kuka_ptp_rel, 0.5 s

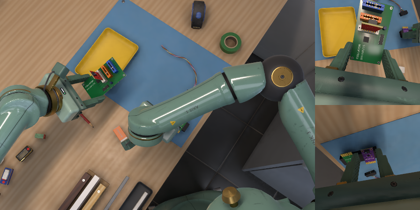R joints 114 -7 -106 94 -127 110 -62, 448 44 33, 20 -27 -94, 81 59 0, 33. L joints 118 65 -104 108 134 -57 157, 552 209 129, 25 -64 -73, -94 -35 -1, 59. Torso joints 197. Camera 283 110 938, 22 -6 -97, -25 -97 0

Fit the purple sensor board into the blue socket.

R: PTP_REL {A1 -1.19, A2 -0.29, A3 -0.91, A4 -0.61, A5 -0.58, A6 -0.97, A7 0.47}
R: GRIP(0.5)
L: PTP_REL {A1 -0.06, A2 -0.10, A3 0.00, A4 -0.16, A5 0.06, A6 -0.01, A7 -0.08}
L: GRIP(48.9)
